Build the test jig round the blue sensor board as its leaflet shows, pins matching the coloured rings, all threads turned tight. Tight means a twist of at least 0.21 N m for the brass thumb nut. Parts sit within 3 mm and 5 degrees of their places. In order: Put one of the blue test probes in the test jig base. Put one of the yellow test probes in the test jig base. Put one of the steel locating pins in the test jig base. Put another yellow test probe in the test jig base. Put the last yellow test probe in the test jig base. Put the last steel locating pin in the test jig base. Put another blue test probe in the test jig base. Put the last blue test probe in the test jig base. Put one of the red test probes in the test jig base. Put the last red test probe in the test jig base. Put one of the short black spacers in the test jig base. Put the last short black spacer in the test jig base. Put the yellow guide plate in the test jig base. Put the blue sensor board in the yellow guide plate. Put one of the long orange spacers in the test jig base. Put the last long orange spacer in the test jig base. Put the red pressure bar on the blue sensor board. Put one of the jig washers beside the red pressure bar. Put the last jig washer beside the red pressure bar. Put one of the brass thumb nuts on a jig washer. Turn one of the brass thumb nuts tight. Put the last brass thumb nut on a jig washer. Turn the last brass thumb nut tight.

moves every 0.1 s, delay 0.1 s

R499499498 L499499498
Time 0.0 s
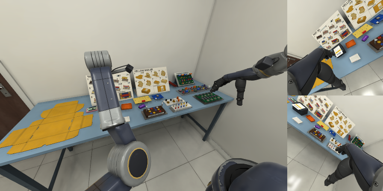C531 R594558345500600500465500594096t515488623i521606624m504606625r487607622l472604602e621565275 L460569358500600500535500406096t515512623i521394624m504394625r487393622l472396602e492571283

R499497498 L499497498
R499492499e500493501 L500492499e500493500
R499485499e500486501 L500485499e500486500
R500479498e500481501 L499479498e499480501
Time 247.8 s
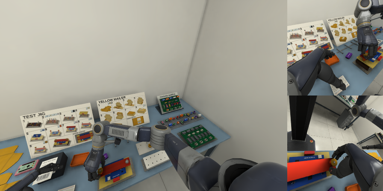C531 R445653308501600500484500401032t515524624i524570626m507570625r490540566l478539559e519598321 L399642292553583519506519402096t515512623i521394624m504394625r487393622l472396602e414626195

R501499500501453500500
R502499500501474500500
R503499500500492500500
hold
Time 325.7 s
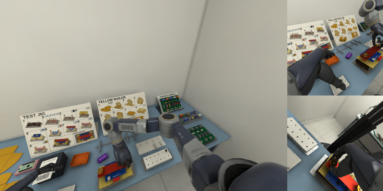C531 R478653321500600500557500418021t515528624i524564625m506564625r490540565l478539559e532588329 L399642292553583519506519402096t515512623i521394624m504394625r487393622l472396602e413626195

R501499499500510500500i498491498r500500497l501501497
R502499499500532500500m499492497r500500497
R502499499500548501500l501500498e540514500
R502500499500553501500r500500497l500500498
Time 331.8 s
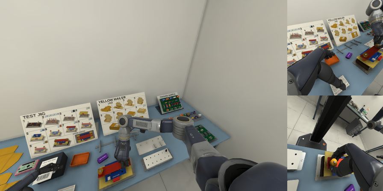C531 R478654321500600501483501402020t514529624i524564625m506564625r490540562l479539556e553594329 L399642292553583519506519402096t515512623i521394624m504394625r487393622l472396602e414626195

R501500499500554500500t504513496i498492498r500501497l500500498e548513482
R500499500499545500500t504513497i498493498l500500498
R500499500499524501500t505513497r500501498l500501498
Rt505512497r500501498
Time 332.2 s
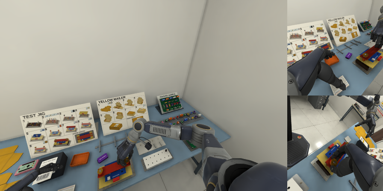C531 R478654321500600501419501441019t513530624i525564626m506564625r490541558l479540553e572599322 L399642292553583519506519402096t515512623i521394624m504394625r487393622l472396602e413626195

R500499499500501500500t505513497l500501499
Rt505514496i498492498m500494498r500501499l500501499
Rt505516495i498491497m500494497r499501499
R501499499500503500500t506523492i498488496m500491496
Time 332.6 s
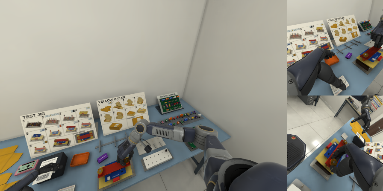C531 R478654321500600500415500447019t514529625i524564626m506564625r490542557l478541551e574600321 L399642292553583519506519402096t515512623i521394624m504394625r487393622l472396602e413626195

R501499499500510500500t506529489i497485495m499488495
R501499498500515500500t507529489m499488495
R501499498500517500500i497484495m499488495e510499495
R500500499501518500500
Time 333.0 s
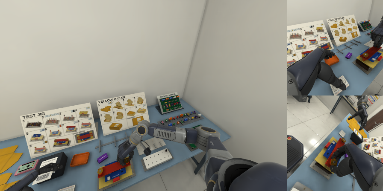C531 R478654321500600500409500458018t513530624i524563625m506563625r489543556l478541551e576601320 L399642292553583519506519402096t515512623i521394624m504394625r487393622l472396602e413626195

R500500499501518500500
R501499499500518500500
R501500499500518500500
R500500499500515500500t510529489e504502497
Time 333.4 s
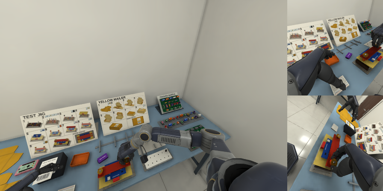C531 R478654321500600501401500484018t512530624i525563626m505563625r489543556l478541551e580602317 L399642292553583519506519402096t515512623i521394624m504394625r487393622l472396602e413626195

R500499499500508500500
hold
hold
R500500499500507500500t512530488
